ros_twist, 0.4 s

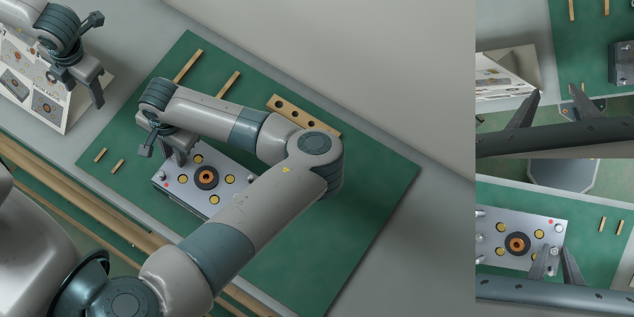R 464 17 83, -1 -1 -100, -2 100 -1, 28. L 447 236 174, 0 1 -100, 0 -100 -1, 68. Base. Camera -10 -527 1658, 32 25 -92, 57 -82 -3

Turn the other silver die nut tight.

right_twist: {linear: {x: 0.000, y: -0.001, z: -0.002}, angular: {x: 0.01, y: 0.01, z: 2.04}}
right_gripper: {position: 0.028}
left_twist: {linear: {x: 0.000, y: 0.000, z: 0.000}, angular: {x: 0.00, y: 0.00, z: 0.00}}
left_gripper: {position: 0.068}
cmd_vel: {linear: {x: 0.000, y: 0.000}, angular: {z: 0.000}}
